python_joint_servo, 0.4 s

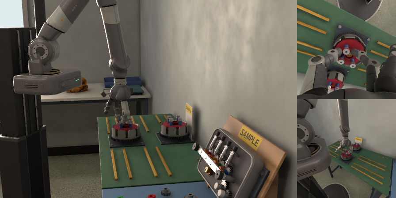R joints -18 31 12 139 -33 13 -83, 355 165 122, 0 0 -100, -73 68 0, 27, tips 0 -26 176, 30 124 157, 0 24 178, -30 125 157. Torso joints 930. Base. Camera 1012 -1365 594, -31 93 -22, 95 32 -1
arm.servo_j([-0.314, 0.540, 0.201, 2.433, -0.582, 0.233, -1.447])
arm.gripper.move(0.027)
arm.move_thumb(0.000, -0.026, 0.176)
arm.move_index(0.030, 0.124, 0.157)
arm.move_middle(0.000, 0.024, 0.178)
arm.move_ring(-0.030, 0.125, 0.157)
torso.move(0.930)
base.move(0.000, 0.000, 0.000)

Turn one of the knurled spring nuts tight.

arm.servo_j([-0.319, 0.540, 0.198, 2.434, -0.582, 0.232, -1.443])
arm.gripper.move(0.015)
arm.move_thumb(0.000, -0.019, 0.174)
arm.move_index(0.030, 0.122, 0.159)
arm.move_middle(0.000, 0.014, 0.175)
arm.move_ring(-0.030, 0.122, 0.159)
